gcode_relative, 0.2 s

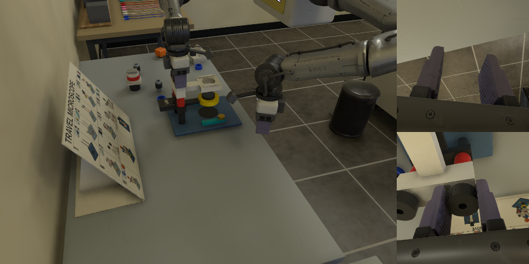R 472 151 194, 0 0 -100, 1 100 0, 32. L 280 410 159, 0 0 -100, -45 -89 0, 44. Base. Camera 645 1016 694, -21 -74 -64, -96 27 -1

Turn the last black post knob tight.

T1 G91 G1 X0.3 Y0.0 Z-0.2 A0.0 B0.0 C-22.4 S27.9
